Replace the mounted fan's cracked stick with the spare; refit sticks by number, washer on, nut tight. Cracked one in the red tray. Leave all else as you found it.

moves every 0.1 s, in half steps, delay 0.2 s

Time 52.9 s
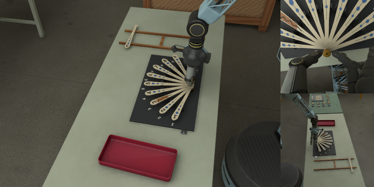C545 R548729504500600500551500586031t500471676i530625657m500526678r470623659e616568489

R500500502500604500500
R500500500500604500500
R500500500502602500500
R500500500502600500500
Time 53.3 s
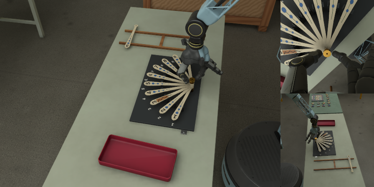C545 R548728504500600500596500527031t500471676i530625657m500526678r470623659e616570479

R500500500502580500500
R500500500502556500500e498516454
R500500502500538500500e497524434
R500500500500522500500
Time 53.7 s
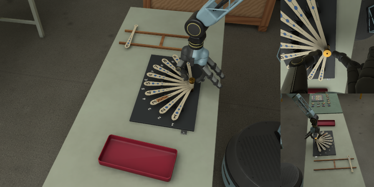C545 R548728504501600500593500463031t500471676i530625657m500526678r470623659e616572470

Re499510472
hold
R500500500500500500500
hold
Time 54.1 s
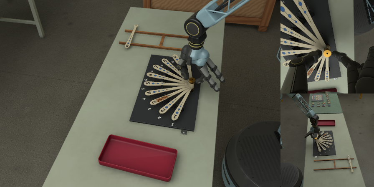C545 R549728504501600500587499450031t500471676i530625657m500526678r470623659e615576460

hold
R500502500t500501500m500499500r500502498
R500504500t500504500m500496500e499506486
Rt500505500m500495500e499506486
Rt500505500m500495500
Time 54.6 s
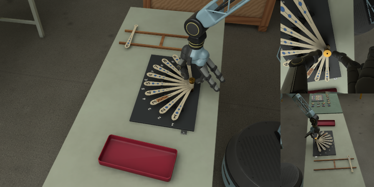C545 R548729503501600500587499450031t500472676i530625657m500526678r470623659e615576460

Rt500505500m500495500
R500500500500496500500t500502499i500499501m500496499
R500500500500478500500t500507497i500495505m500488495r500499500
R500500500500454500500t500512495i500493506m500480492r500496504
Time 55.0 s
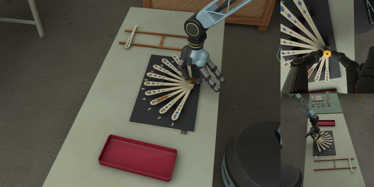C545 R548729503501600500587499450023t500476676i530625657m500522679r470622659e615577458

R500500502500426500500t500514495i500493506m500479491r500493506
R500498502500406500500i500492506m500479491r500493505
R500498502498398500500i500492506m500479492r500493505
R500500500498396500500i500492506r500493505
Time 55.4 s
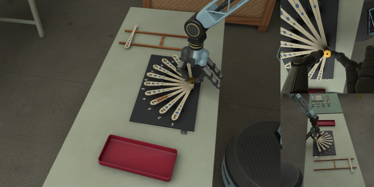C545 R548729503501600500598500480019t500477675i530619662m500520677r470617664e615575463

R500500500500394500500i500492505r500493505
R500498500500394500500i500493505r500495503
R500500500498396500500i500495503r500499501
R500500502498396498500
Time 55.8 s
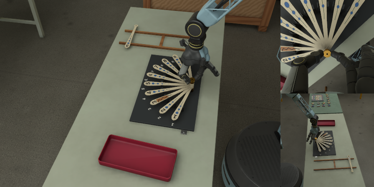C545 R548729503500600500585500553019t500477675i530609669m500520677r470609670e616571473

R500500500500396500500i500499500r500499500
R500500500500398500500i500498501r500499500
R500500502498400500500i500497502r500499501
R500500500498400498500i500496502r500496502
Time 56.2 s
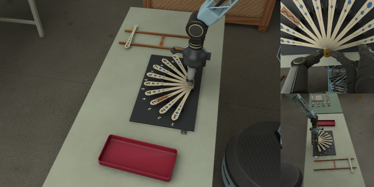C545 R548729504500600501524499597019t500477675i530604672m500520678r470606671e616569483

R500500500498400500500i500498501r500497502
R500500500498400500500r500502499
R500500500498402500500i500498500
R500500500498402500500
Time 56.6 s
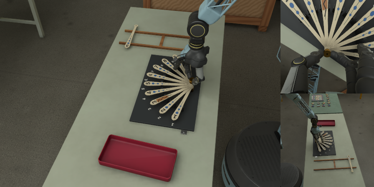C545 R548729504500600501452499588019t500477675i530600674m500520678r470600675e616568491

R500500500498400500500i500497501
R500500500500400500500i500496502
R500500500500400500500
R500500500498400498500
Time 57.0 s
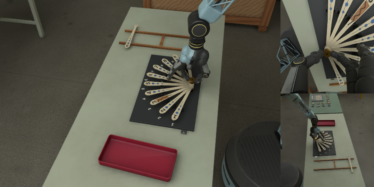C545 R548729504499600500406499533019t500477675i530598675m500520678r470606672e617567500

R500500500498400498500
R500500500498400500500
R502500500498400500500
R502502500498400500500
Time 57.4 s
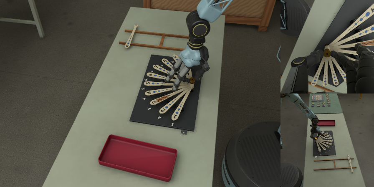C545 R548729504500600500408500461019t500477675i530595676m500520678r470606672e617568507

R502502500500400500500
R502500500500400500500
R502500500500398500500
R500502502498396500500
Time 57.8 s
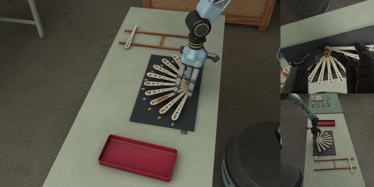C545 R548729504500600500458500409019t500477675i530594677m500520678r470606672e617568515

R500502502498396500500
R502502500498396500500
R502500500500396500500
R500500502500396500500
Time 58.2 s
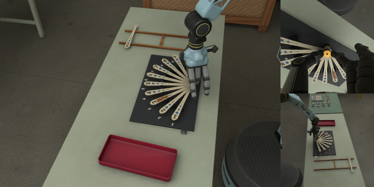C545 R548729504500600500532500405019t500477675i530594677m500520678r470606672e616570524

R500502500498396500500
R502502500498396502500
R500502500498408502500
R500500500500428500500
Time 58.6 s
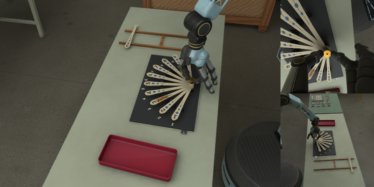C545 R548729504501600500589499454019t500477675i530594677m500520678r470606672e616573534

R500500500500456500500
R500500500500480500500
hold
hold
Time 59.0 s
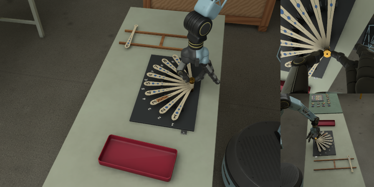C545 R548729504500600500600500506019t500477675i530594677m500520678r470606672e616576542

hold
R500496500
R500494500
R500490500
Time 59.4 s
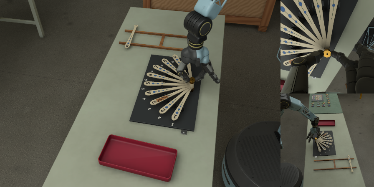C545 R548729504500600500600499508019t500477675i530594677m500520678r470606672e616576542

R500488500
R500486500
R500486500
R500486500
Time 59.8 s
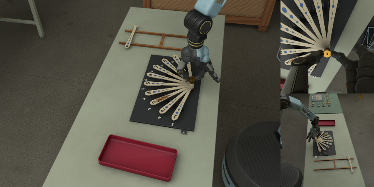C545 R548727504500600500600500508019t500477675i530594677m500520678r470606672e617575542

hold
hold
hold
R498494504500508500500
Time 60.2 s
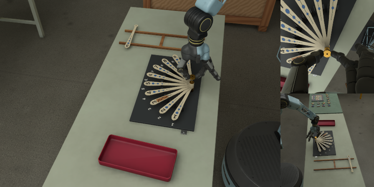C545 R548725504500600500600500508019t500477675i530594677m500520678r470606672e619574542

R496490510500516500500
R489490518500532500500
R485492525500546500500
R478492531500554500500
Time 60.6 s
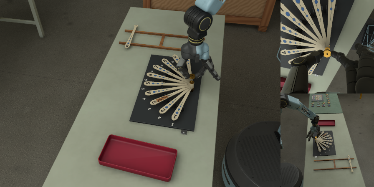C545 R548724505500600500600500502019t500477675i530594677m500520678r470606672e620573542

R476492537500558500500
R472494545500560500500
R468496551502560500500
R465498556502558500500
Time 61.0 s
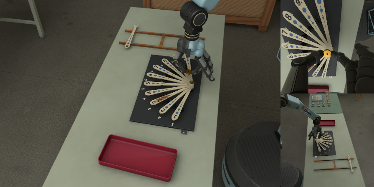C545 R544722511500600500594500465019t500477675i530594677m500520678r470606672e620572540

R461500560502558500500
R459500564500560500500
R459502566500560500500
R459504568502558500500
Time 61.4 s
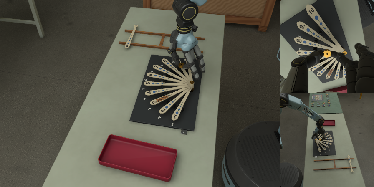C545 R537721523500600500570500429019t500477675i530594677m500520678r470606672e618574540

R457508568502558500500
R455510568502558500500
R457510568502560500500
R459512566502560500500
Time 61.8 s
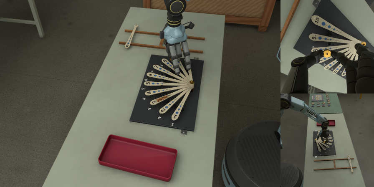C545 R528722537500600500533499406019t500477675i530594677m500520678r470606672e613577541

R459514564502558500500
R459518564502558500500
R461520560502558502500
R465522554502560502500
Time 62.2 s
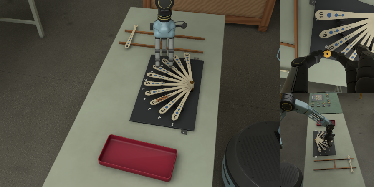C545 R519725551501600500490500401019t500477675i530594677m500520678r470606672e606583543

R470524551500560500500
R472526543500558500500
R476530537502556500500
R481528529502550502500
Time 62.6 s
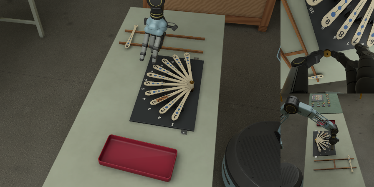C545 R511729563501600499448500414019t500477675i530594677m500520678r470606672e599590545

R487528521502542502500
R491530518502530500500
R496534508500520500500
R496530504
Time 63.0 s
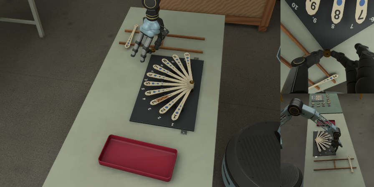C545 R507735569500600500421500439019t500477675i530594677m500520678r470606672e593595544

R500522504
R500514500502500500500
R500510500
hold
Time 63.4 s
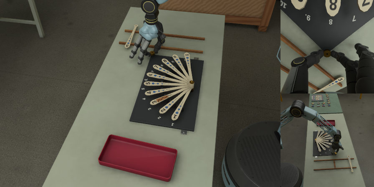C545 R506741571500600499415500447019t500477675i530594677m500520678r470606672e590599545

hold
hold
hold
hold
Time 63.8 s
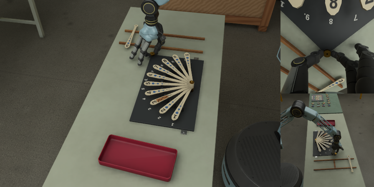C545 R506743571500600500415500447019t500477675i530594677m500520678r470606672e589599544

hold
R502502502
hold
hold
R500502502
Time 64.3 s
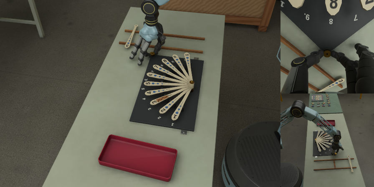C545 R506743571500600500415500447019t500477675i530594677m500520678r470606672e589599544

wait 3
Rt500507498m500489496r500501499
R500504502t500501500m500499500r500501500
Rt500499500m500501500r500501500
hold
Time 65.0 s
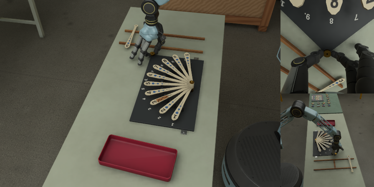C545 R506743571500600500415500447020t500477675i530594677m500520678r470605672e589599545

R500502500t500499500
Rt500499500m500501500
R500492500t500495500i500502499m500505500r500502499
R500484500t500490500i500516492m500510500r500508494
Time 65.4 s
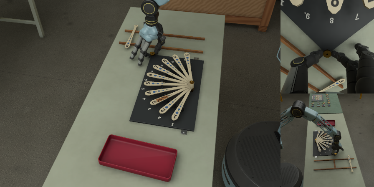C545 R506743571500600500415500447023t500475676i530594677m500522678r470605672e589600545

R500470500t500492500i500519489m500507500r500511492
R500462500t500496500i500516490
R500464500i500513491r500511491
R500476500i500512491r500509492
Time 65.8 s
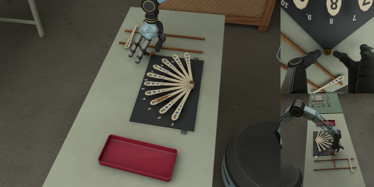C545 R506739571500600500415500447039t500468676i530610668m500530678r470614666e590598544

R500488500r500507494
Ri500505496
hold
hold
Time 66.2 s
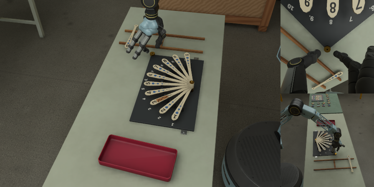C545 R506734571500600500415500447040t500467676i530623659m500530678r470624658e592595543

Rt500497501m500503501
Rt500483505i500502498m500517504
Rt500461506m500538505
Rt500449500m500550500
Rt500460496m500542495
Rt500477495
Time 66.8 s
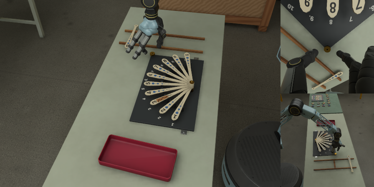C545 R506735571500600500415500447074t500451681i530623659m500549683r470624657e592595543

Rt500486496
hold
hold
R500494498t500502499i500502498m500497500
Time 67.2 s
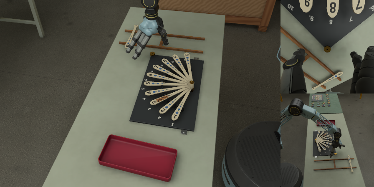C545 R506735571500600500415500447152t500412678i530623659m500590678r470624657e592595543

R502488496t500507500m500493500
R502484496t500509499m500490500
R502486496498498500500t500510499m500490500
R506484490498492500500t500509499m500490499
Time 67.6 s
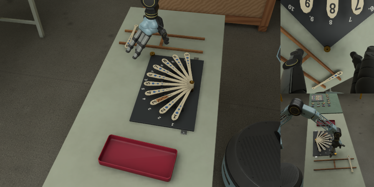C545 R506733571500600500415500447151t500412677i530622659m500586678r470624657e593595543

R511482484500488500500t500508500m500490500
R513480481500486500500t500507500m500490500
R513482479500484500500t500506500m500490500
R517482475500484500500t500507500m500489500
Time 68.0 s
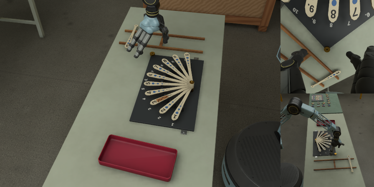C545 R507730569500600500418500443126t500423676i530622660m500573678r470624657e595592542

R522482465500482500500t500507500m500489500
R524484461500482500500t500508499m500489500
R524486461500482500500t500508500m500489500
R524488459500484500500t500509500m500489498
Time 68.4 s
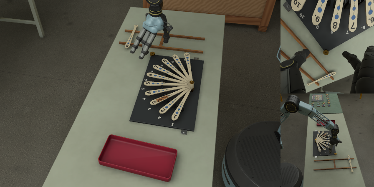C545 R511726563500600500426500433106t500430676i530622660m500560678r470624657e599588540

R526490457500484500500t500509500m500489493
R528492455498484498500t500509500m500489488
R528490455498484498500t500509500m500490485
R528490455500484500500t500509499m500490489
